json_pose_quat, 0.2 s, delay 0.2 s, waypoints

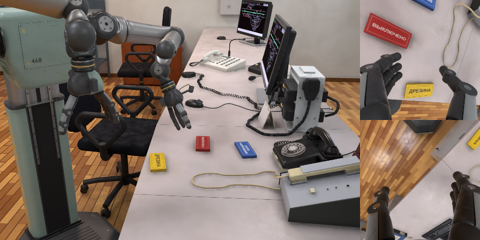R 535 -76 298, 0 0 -100, 0 100 0, 126, tips 0 -75 145, 23 74 147, 0 74 147, -23 74 147. L 425 384 130, 46 16 -88, 82 -45 35, 79, tips 0 50 145, 23 -46 147, 0 -46 147, -23 -46 147. Camera 1368 -478 666, -69 61 -38, 66 75 0
{"right": {"position": [0.535, -0.076, 0.298], "rotation": [0.001, 0.001, -1.000, 0.001], "gripper": 0.126, "thumb": [0.000, -0.075, 0.145], "index": [0.023, 0.074, 0.147], "middle": [0.000, 0.074, 0.147], "ring": [-0.023, 0.074, 0.147]}, "left": {"position": [0.425, 0.384, 0.130], "rotation": [0.059, 0.817, 0.520, 0.242], "gripper": 0.079, "thumb": [0.000, 0.050, 0.145], "index": [0.023, -0.046, 0.147], "middle": [0.000, -0.046, 0.147], "ring": [-0.023, -0.046, 0.147]}}

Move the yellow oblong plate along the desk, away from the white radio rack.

{"right": {"position": [0.534, -0.077, 0.298], "rotation": [0.001, 0.000, -1.000, 0.001]}, "left": {"position": [0.426, 0.375, 0.122], "rotation": [0.046, 0.795, 0.552, 0.246], "gripper": 0.077, "thumb": [0.000, 0.048, 0.145], "index": [0.023, -0.047, 0.147], "middle": [0.000, -0.047, 0.147], "ring": [-0.023, -0.047, 0.147]}}
